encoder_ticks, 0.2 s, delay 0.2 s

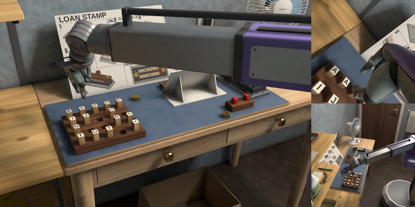R joints -41 85 255 -28 -59 36, 711 492 112, 2 -15 -99, 98 19 -1, 11, tips 15 26 122, 15 69 123, 7 36 87, -8 31 78, -18 32 70. Torso joints 635. Base. Camera -160 612 566, 80 -33 -50, -38 -93 1
1578,3019,255,1732,1379,2462,11,15,26,122,15,69,123,7,36,87,-8,31,78,-18,32,70,635,0,0,2048

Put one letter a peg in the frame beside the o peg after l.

1540,2993,291,1671,1348,2599,10,15,26,122,15,69,123,7,35,86,-9,32,78,-18,33,70,635,0,0,2048
